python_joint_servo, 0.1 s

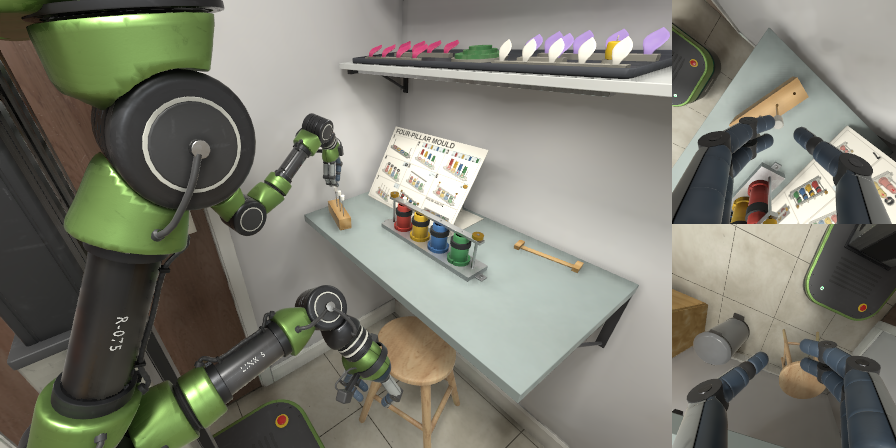R joints -8 -39 133 -41 -76 -105, 272 -271 860, 10 -3 -99, -47 88 -8, 34, tips 0 -26 146, 12 25 146, -12 25 147. L joints 11 18 108 -17 -81 -161, 604 364 1014, 10 7 -99, 82 56 12, 21, tips 0 19 146, 12 -18 147, -12 -18 147. Torso joints 665. Base. Camera 51 -568 1484, 43 74 -52, 84 -54 -8
right.servo_j([-0.141, -0.683, 2.319, -0.717, -1.320, -1.828])
right.gripper.move(0.034)
right.move_thumb(0.000, -0.026, 0.146)
right.move_index(0.012, 0.025, 0.146)
right.move_middle(-0.012, 0.025, 0.147)
left.servo_j([0.197, 0.308, 1.878, -0.294, -1.412, -2.813])
left.gripper.move(0.021)
left.move_thumb(0.000, 0.019, 0.146)
left.move_index(0.012, -0.018, 0.147)
left.move_middle(-0.012, -0.018, 0.147)
torso.move(0.665)
base.move(0.000, 0.000, 0.000)

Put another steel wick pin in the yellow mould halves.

right.move_index(0.012, 0.026, 0.146)
left.servo_j([0.198, 0.278, 1.853, -0.292, -1.361, -2.796])
left.gripper.move(0.020)
